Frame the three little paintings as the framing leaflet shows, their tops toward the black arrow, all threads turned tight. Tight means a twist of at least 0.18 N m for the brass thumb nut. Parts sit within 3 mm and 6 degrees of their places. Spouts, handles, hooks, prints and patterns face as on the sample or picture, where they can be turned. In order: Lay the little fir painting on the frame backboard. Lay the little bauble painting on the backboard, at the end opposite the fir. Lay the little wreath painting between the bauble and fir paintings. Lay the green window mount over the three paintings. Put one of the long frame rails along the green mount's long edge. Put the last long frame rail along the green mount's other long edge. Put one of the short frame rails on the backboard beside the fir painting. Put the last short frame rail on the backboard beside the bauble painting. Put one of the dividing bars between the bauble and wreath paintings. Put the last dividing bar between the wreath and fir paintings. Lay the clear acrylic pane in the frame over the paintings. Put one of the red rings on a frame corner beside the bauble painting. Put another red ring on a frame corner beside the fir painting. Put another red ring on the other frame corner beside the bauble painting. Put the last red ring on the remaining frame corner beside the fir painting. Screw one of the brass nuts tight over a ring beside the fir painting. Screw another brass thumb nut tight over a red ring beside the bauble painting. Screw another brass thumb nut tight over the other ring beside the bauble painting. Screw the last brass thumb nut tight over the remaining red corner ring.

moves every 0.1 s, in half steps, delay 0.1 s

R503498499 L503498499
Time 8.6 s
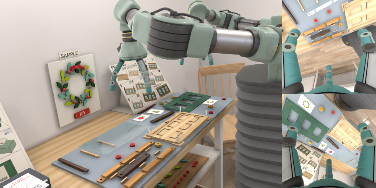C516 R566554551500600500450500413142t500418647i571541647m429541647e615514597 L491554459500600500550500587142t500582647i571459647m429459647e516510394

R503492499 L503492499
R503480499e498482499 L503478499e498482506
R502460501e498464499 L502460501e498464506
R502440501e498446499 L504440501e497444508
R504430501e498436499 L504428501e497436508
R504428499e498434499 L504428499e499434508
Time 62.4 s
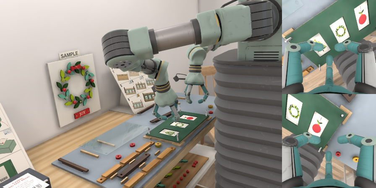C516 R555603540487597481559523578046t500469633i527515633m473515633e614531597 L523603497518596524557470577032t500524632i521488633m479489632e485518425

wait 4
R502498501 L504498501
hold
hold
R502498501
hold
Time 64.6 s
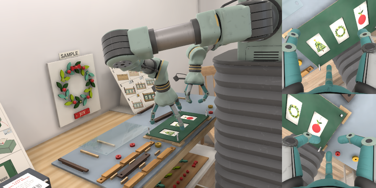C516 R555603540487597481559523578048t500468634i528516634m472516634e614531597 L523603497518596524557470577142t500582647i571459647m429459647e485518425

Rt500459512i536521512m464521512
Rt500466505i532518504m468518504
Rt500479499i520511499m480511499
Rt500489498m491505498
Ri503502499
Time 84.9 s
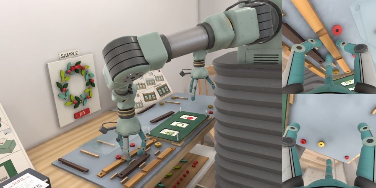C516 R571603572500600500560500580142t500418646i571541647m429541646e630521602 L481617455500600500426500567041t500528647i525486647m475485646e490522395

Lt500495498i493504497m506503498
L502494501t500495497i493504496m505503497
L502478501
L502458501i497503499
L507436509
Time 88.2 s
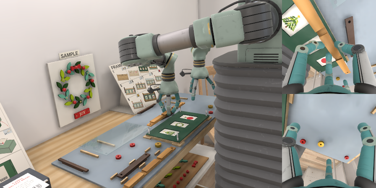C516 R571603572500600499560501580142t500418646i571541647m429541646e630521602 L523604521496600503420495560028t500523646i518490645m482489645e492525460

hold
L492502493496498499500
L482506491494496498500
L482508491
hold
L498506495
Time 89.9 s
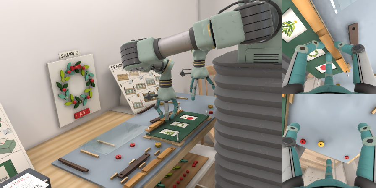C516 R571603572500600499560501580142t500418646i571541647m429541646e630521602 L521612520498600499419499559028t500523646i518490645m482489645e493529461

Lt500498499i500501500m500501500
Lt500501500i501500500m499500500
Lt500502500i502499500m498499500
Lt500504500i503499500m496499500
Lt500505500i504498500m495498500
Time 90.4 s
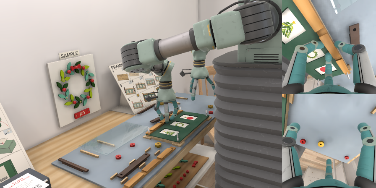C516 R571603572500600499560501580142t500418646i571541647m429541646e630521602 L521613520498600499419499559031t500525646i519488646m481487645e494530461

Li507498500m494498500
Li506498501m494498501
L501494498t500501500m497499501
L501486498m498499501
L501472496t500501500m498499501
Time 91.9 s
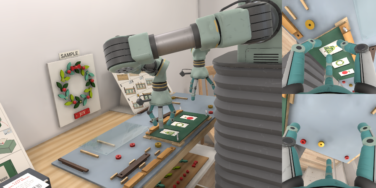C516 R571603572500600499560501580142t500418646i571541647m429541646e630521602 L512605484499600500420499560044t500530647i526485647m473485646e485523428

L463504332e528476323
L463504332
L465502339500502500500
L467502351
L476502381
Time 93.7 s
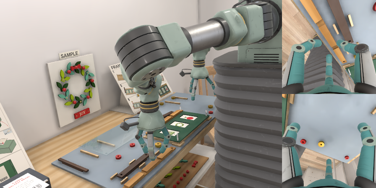C516 R571603572500600500560500580142t500418646i571541647m429541646e630521602 L501607437500600500421500561044t500530647i526485647m473485646e500516374

L502498501
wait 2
R490498492500510500500t500509500i493496500m508496500 L503514499t500498500i498501500m502501500
R476500483500524500500t500513500i489494500m511494500 L504530499t500495499i493504498m506503499
R453502471500544500500t500512500i490494500m510494500 L504542499t500499500i498501500m501500500
R434504458500562500500t500508500i491495500m510494500 L502544501502500501500i501499500
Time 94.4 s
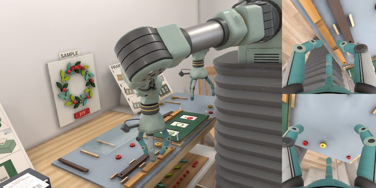C516 R569603571500600500566500575128t500428647i562536647m438536647e629521602 L501610437500600500421500561038t500527646i522487646m476486646e500517374

R415504447500580500500t500506500i490494500m510494500 L502540501i503498501m499499501
R403504438500592500500t500505500i490494500m510494500 L502534501
R396504434500598500500t500505500i491495500m510494500 L503520499
R394504433500602500500t500507500i490494500m510494500 L503510499500500500500t500496500i496502500m503502500
R392506433502602501500t500508500i490494500m510494500 Lt500495500m505503500
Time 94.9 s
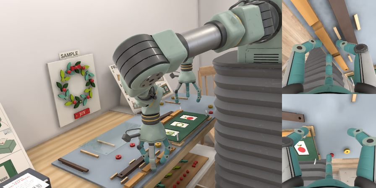C516 R551604560501600500596500527100t500438647i549528647m452527647e611528597 L501617437500600500421500561041t500529647i525486647m475486647e499521377

R394506433500602500500t500509500i490494500m510494500 Lt500495500i496503500
R392506433502602501500t500509500i490494500m511494500 L502498501t500495500i496503500m505503500
R396506434499602502500t500508500i489494500m511494500 Lt500498500i496503500m506503499
R403504438501594503500t500508500i489494500m511494500 Li499501499m504502499
R415504445499582502500t500511500i495497500m505497500 Lt500496498i495503497m505503497
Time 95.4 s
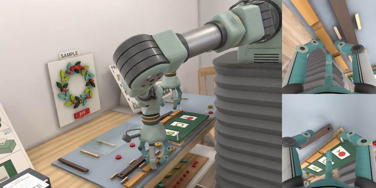C516 R529606546501600500591499458067t500451647i534519647m468518647e590537583 L501617437500600500421500561031t500524647i520488647m480488647e499521377

R434502458500564500500t500512500i495497500m504498500 Lt500493497i493505496m505504497
R455502471500546500500t500512500i497498500m502499500 L504494501i494505497
R476500483500528500500t500502499i496498499m504498499 L504476501m503504499
Rt500504499i492495498m508496498 L506454502i498505499e501476492
R499496497501504503500t500501500i499499500m501500500 L512432513m502505499
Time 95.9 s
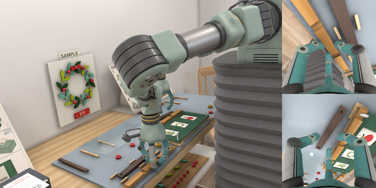C516 R517607539501600500568499427048t500464646i526515647m474515646e579541572 L501616437500600500421500561026t500523646i516489645m482489646e499521377

R502496501t500506499i496498499m503498499 L525424526
Rt500502500i503502501m496502501 L548436557
Rt500503501 L570456586501500503500
Rt500501501 L589478610i499506499m501504499
L599490624t500494498i496504498m505504498
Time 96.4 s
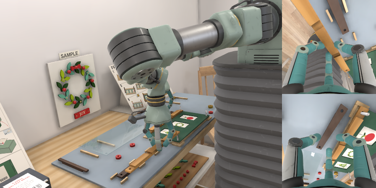C516 R517607539500600500568500426044t500469647i525515647m474515646e579541572 L508604446499600501421499561027t500523646i517489646m482489646e496517381

L604496627e446540685
L605498630502498501500e461542696
L606498628504498501500e479542698
L606498628
L606498628503500503500
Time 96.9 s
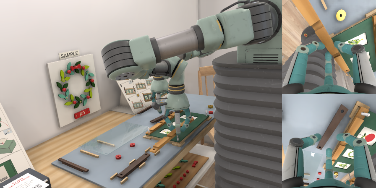C516 R516607539500600500568500426045t500469647i526515647m474515647e579541572 L528604472498600501420497561025t500523647i516489645m484489645e486525416

L606498626
L601496622
L594498612502500501500
L576496590
L556498564502500501500
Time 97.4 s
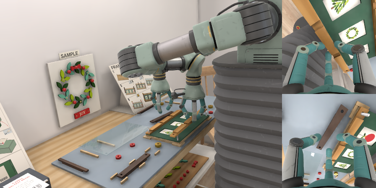C516 R517607539500600500568500426045t500469647i526515647m474515647e578541572 L548604497497600502421496561025t500523647i516489645m485489645e492533454

L532496537
L516498516502500501500
hold
hold
hold
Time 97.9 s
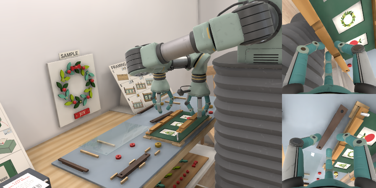C516 R517607539500600500568500426045t500469647i526515647m474515647e578541572 L553604503496600503420495560025t500523647i516489645m485489645e497535465

hold
hold
L501498498
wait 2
R514494507 L501498498
R528492518 L501498498499500502500m502504499
R547486536
R564484548
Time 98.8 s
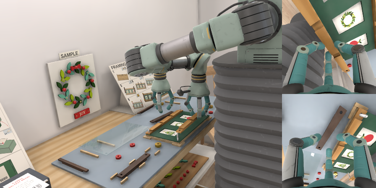C516 R518606540500600500568500426045t500469647i526515647m474515647e580541573 L553604503496600503420495560025t500523647i516489645m485489645e497535465

R574480556
R574482554 L501498498
R563484545 L491502495497500501500
R548488534 L484506490496498501500
R528490518 L482508490
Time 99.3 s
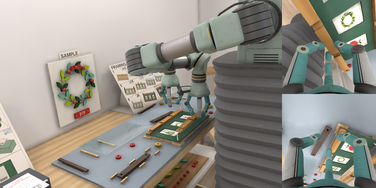C516 R531604550500600500568500426045t500469647i526515647m474515647e592539584 L553604503495600503420495560025t500523647i515489645m484489646e497534465

hold
R504496499 L498508495
L501510498
L501510498i498505499m502505498
hold
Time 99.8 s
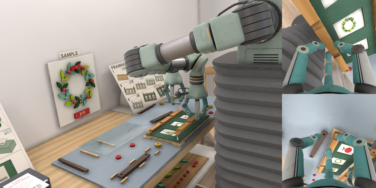C516 R534603553500600500568500426045t500469647i526515647m474515647e596538587 L551606502496600501420496560025t500523647i515489645m484489646e496535463

hold
hold
L503510499
L503520497499500502500
L505530498
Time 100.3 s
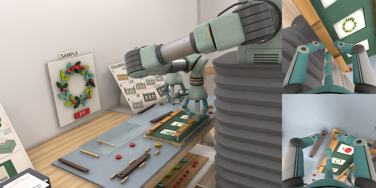C516 R534603553500600500568500426045t500469647i526515647m474515647e596538587 L550607502495600501420496560025t500523647i516489646m485489645e496536463

L505530498
L503520497
L503510499t500495498i498503499m501503499
Lt500498500i499501500m500501500
Lt500501500i501500500m499500500
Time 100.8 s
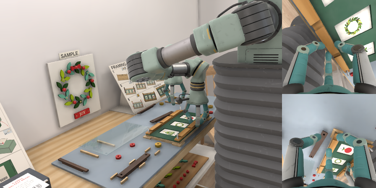C516 R534603553500600500568500426045t500469647i526515647m474515647e596538587 L551613502495600501420495560025t500524647i516490646m485489645e498539463

Lt500502500i502499500m498499500
Lt500503500i503498500m497498500
Lt500504500i504498500m496498500
Lt500505499i507497500m493497500
Lt500503500i507497501m493497501
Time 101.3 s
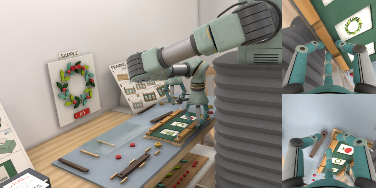C516 R534603553500600500568500426045t500469647i526515647m474515647e596538587 L551613502495600501420495560032t500527647i518488646m482488645e498540463

Lt500501500
Lm497499501
L501496498i502500500
L501486498
L499472496t500499500i499501500
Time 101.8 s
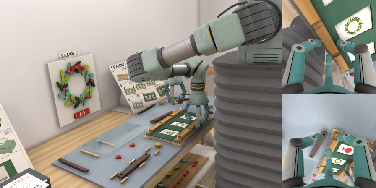C516 R534603553500600500568500426045t500469647i526515647m474515647e596538587 L551613502495600501420495560043t500530647i525485647m475485647e498540463

L496454492t500495498i495503498m504503498
R499498497 L487442483t500497500i498501500m501501500
R489500490 L456452455t500496499i497502499m504503499
R476502479 L425470423499500497500t500501501i501499501m498499501
R456508461 L398488397m499500501
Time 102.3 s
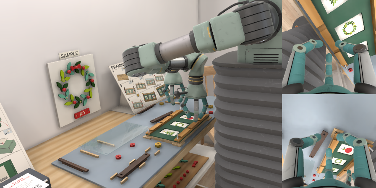C516 R534603552500600500568500426045t500469647i526515647m474515647e595538586 L547604498494600501420495560036t500526646i523487646m477487646e495534461

R440510447 L385496381
R430514439 L380498375499500497500
R429512441500500500500 L380498375
R443510452 L382498376499500497500e500452301
R457506466 L382496378e516448309
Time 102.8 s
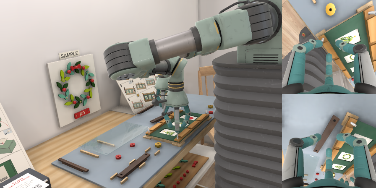C516 R521606542501600500568500426045t500469647i526515647m474515647e584540577 L524604475497600500420497560039t500528647i523486647m476486647e486527425

R478504479 L382496378501500498500e533450321
L382496378
L382498378501500498500
L382500378
L386504384498500499500
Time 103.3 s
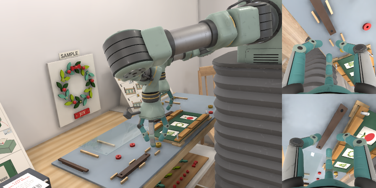C516 R517607539500600500568500426045t500469647i526515647m474515647e578540572 L500604450499600501420499560039t500528647i523486647m476486647e492518389

L396508392498500499500
L416512413
L440512436
L466508463500502500500
hold
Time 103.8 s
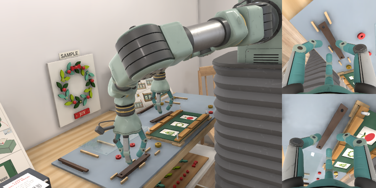C516 R517607539500600500568500426045t500469647i526515647m474515647e578541572 L481606432500600500420500560039t500528647i523486647m476486647e501515372

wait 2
R502496501
hold
L502498501
R502500501 L502500501
R504514501 L504514501
R504530501 L504528501498498499500
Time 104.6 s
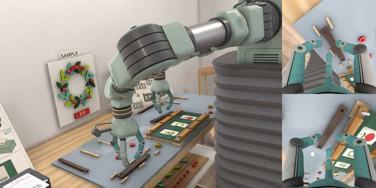C516 R516607539500600500568500426045t500469647i526515647m474515647e578540572 L480607430500600500420500561039t500528647i523486647m476486647e502515371

R504540501 L504538501
R502542501 L504540501
R502538501 L504536501
R503532499 L504532501
R504520499 L502520501
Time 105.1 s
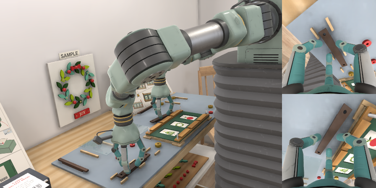C516 R516614539501600500568500426045t500469647i526515647m474515647e579545570 L480614431500600499420501560039t500528647i523486647m476486647e500518374

R504510499t500505500i496498500m503498500 Lt500495500i496502500m504502500
Rt500512500i490494500m510494500 Lt500494500i496503500m505502500
Rt500504499i495497499m505497499 Lt500494500i496503500m505503500
Rt500503500i498499500m502499500 Lt500499500i496503500m505503500
Rt500502499i498499499m501499499 Lt500496498i497503498m504503498
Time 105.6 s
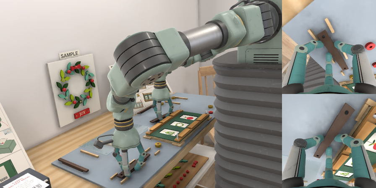C516 R517617539500600500568500426032t500476647i520512647m479512647e579546569 L480617431500600499420501560031t500523647i520488647m480488647e500519375

Rt500507498i494496498m505497498 Lt500493497i494504497m506504496
Rt500508497i492495497m508495497 L503494499
L503476499t500492498i494504498m505504498
Ri496495498m504496499 L504452501500502500500i496505498e503480492
Ri496495498m503496499 L510428514502512501500e503472492
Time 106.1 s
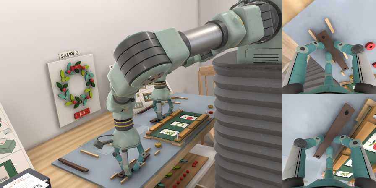C516 R517617539500600500568500426026t500477646i516512646m483512645e579546569 L480617430500600499420501560025t500523647i516488645m484489645e500519375

R503494499 L519420530500526500500
R502478501 L534436561503550499500
R502460501 L545462588501574498500
R508438501500508500500 L555484610503592499500
R517426500500518500500 L560494620503602499500
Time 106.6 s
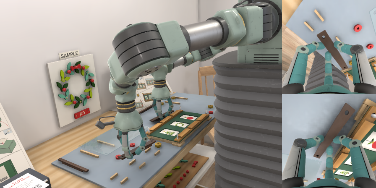C516 R517615539500600500568500426025t500477646i515511646m484511646e579545570 L484604438500600501435500576025t500522647i516489645m485489646e499514376

R536434500501542498500 L563496624504604499500e446498617
R556454498503562499500e525486532 L565496624504606499500e450494624
R570476499503580499500e535500533 L565496622506604500500e458492632
R575488499503588499500e539504533 L564496620504604501500
R577496497502592501500e542508532 L558496613506596502500
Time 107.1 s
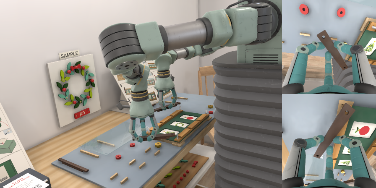C516 R523604539501600501543501410025t500477646i515511646m484511646e583540576 L495604463502600502502498600025t500522647i516489645m485489646e488514399

R577498497503594499500e541506529 L552496601504586501500
R579500498503596499500e543510528 L541498578504566499500
R577498497504594499500e539504527 L531496556503548499500
R573498496504588501500e538504524 L518498532502528501500
R566498498504578501500e533498522
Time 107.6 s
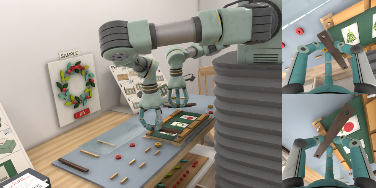C516 R539604539502600502480503402025t500477646i515511646m484511646e591542582 L505604482503600503555496583025t500522647i516489645m485489646e484512420

R551498499502562501500e526498517 L505498504502504501500
R539498499500546500500
R522498499500528500500
hold
R504498499
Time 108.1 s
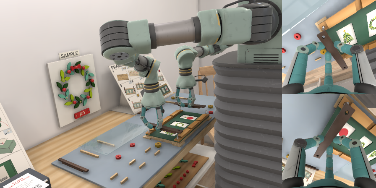C516 R548604538502600503442504419025t500477646i515511646m484511646e597542586 L506604484503600504560495580025t500522647i516489645m485489646e484512423

hold
Rm503495498
hold
R507500498 L501500503498500499500
R513506498 L497504508
R520510498499500502500 L495510513497500497500
R522512499 L494512517498500495500
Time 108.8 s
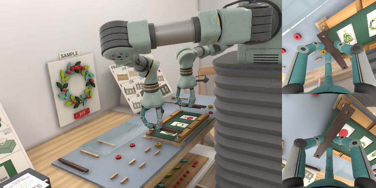C516 R549604538503600503440504420025t500477647i515511646m484511645e597543586 L506604484503600503560496580025t500522647i516489645m485489646e484512423

R520510498 L497510516498500495500
R513506498499500502500 L499506510
R507504498 L501504503498500499500
R504504499 L503504499
R503506499 L503506499
